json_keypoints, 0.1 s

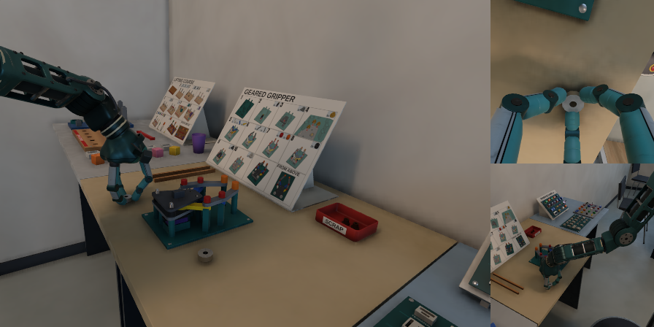R 447 218 16, 0 0 -100, -98 21 0, 20, tips 0 -17 152, 16 9 152, -17 10 152. Base. Camera 333 -452 318, 53 79 -31, 84 -53 7
{"arm": {"points": [446.6, 218.0, 135.7, 466.4, 213.8, 15.7, 426.9, 222.2, 15.7], "thumb": [0.0, -16.9, 152.2], "index": [16.4, 9.5, 151.6], "middle": [-17.0, 9.8, 152.1]}, "base": [0.0, 0.0, 0.000]}

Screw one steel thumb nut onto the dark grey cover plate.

{"arm": {"points": [446.6, 218.0, 141.1, 459.1, 215.4, 21.1, 434.1, 220.7, 21.1], "thumb": [0.0, -3.0, 145.1], "index": [-0.9, -1.1, 141.5], "middle": [1.5, -0.9, 141.7]}, "base": [0.0, 0.0, 0.001]}
